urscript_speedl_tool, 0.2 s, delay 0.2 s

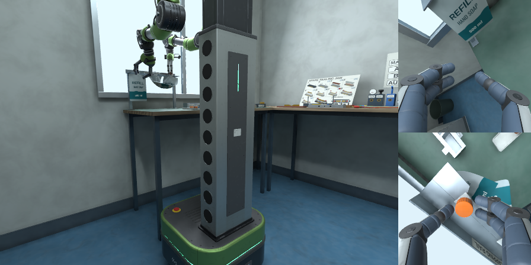R -223 -246 1634, 0 100 0, 0 0 -100, 32, tips 0 -25 145, 12 24 147, -12 24 146. L -363 -182 1283, -56 66 49, 80 59 11, 32, tips 0 25 146, 12 -24 147, -12 -24 147. Base. Camera 864, 0 15 99, 100 1 0

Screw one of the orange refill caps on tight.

speedl(in_tool([-0.002, -0.001, -0.001, 0.02, 0.00, -0.78]), a=5) # right
rq_move(188) # right
set_thumb([0.000, 0.000, 0.000]) # right
set_index([0.000, 0.000, 0.000]) # right
set_middle([0.000, 0.000, 0.000]) # right
speedl(in_tool([0.000, 0.000, 0.000, 0.00, 0.00, 0.00]), a=5) # left
rq_move(192) # left
set_thumb([0.000, 0.000, 0.000]) # left
set_index([0.000, 0.000, 0.000]) # left
set_middle([0.000, 0.000, 0.000]) # left
set_base([0.000, 0.000, 0.00])
